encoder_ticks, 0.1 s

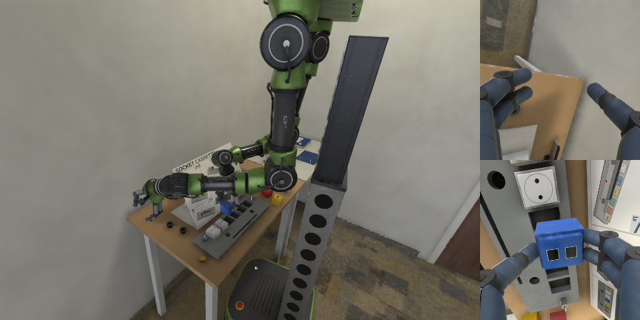R joints -55 3 83 -151 98 -109, 270 103 906, 13 -7 -99, 96 -25 14, 44, tips 0 -30 144, 12 31 146, -12 31 146. L joints 21 -13 95 46 -19 123, 520 356 962, 48 14 -87, 88 -1 48, 62, tips 0 40 145, 12 -39 146, -12 -39 147. Torso joints 834. Base. Camera -80 851 1568, 34 -82 -46, -91 -41 6
1425,2079,2987,331,3164,807,44,0,-30,144,12,31,146,-12,31,146,2286,1902,3135,2567,1827,3443,62,0,40,145,12,-39,146,-12,-39,147,834,0,0,2048

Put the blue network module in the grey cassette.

1403,2110,2882,328,3119,767,29,0,0,132,12,5,138,-12,5,138,2286,1902,3135,2568,1827,3443,62,0,40,145,12,-40,146,-12,-40,147,834,0,0,2048
